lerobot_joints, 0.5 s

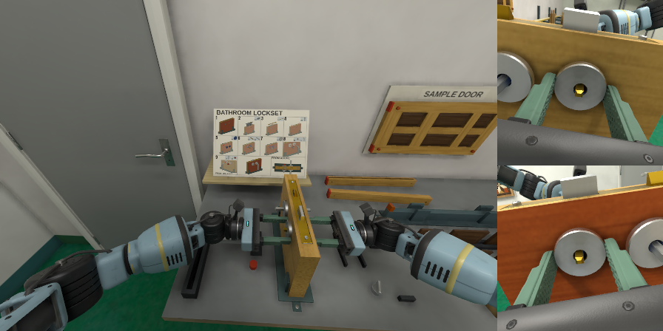R joints 62 55 -71 88 -13 57 -115, 455 -163 990, 2 100 -1, 100 -2 9, 54. L joints 65 24 -75 85 -26 34 -106, 456 -90 989, -1 -100 0, -100 1 -9, 55. Torso joints 489. Base. Head 2 35. Camera 137 3 1430, 82 3 -57, 3 -100 0
{"right_j1.pos": 61.8, "right_j2.pos": 54.6, "right_j3.pos": -70.7, "right_j4.pos": 88.3, "right_j5.pos": -13.3, "right_j6.pos": 57.2, "right_j7.pos": -114.7, "right_grip.pos": 49, "left_j1.pos": 64.9, "left_j2.pos": 24.0, "left_j3.pos": -74.8, "left_j4.pos": 84.7, "left_j5.pos": -26.2, "left_j6.pos": 33.7, "left_j7.pos": -105.5, "left_grip.pos": 50, "t1.pos": 489.0, "forward.pos": 0.0, "left.pos": 0.0, "turn_left.pos": 0.0, "pan.pos": 1.9, "tilt.pos": 34.6}

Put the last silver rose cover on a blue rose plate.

{"right_j1.pos": 61.5, "right_j2.pos": 54.8, "right_j3.pos": -70.2, "right_j4.pos": 88.1, "right_j5.pos": -13.4, "right_j6.pos": 57.9, "right_j7.pos": -114.6, "right_grip.pos": 41, "left_j1.pos": 65.0, "left_j2.pos": 24.8, "left_j3.pos": -74.8, "left_j4.pos": 85.3, "left_j5.pos": -26.7, "left_j6.pos": 33.4, "left_j7.pos": -105.0, "left_grip.pos": 41, "t1.pos": 488.8, "forward.pos": 0.1, "left.pos": 0.0, "turn_left.pos": 0.0, "pan.pos": 2.0, "tilt.pos": 34.5}
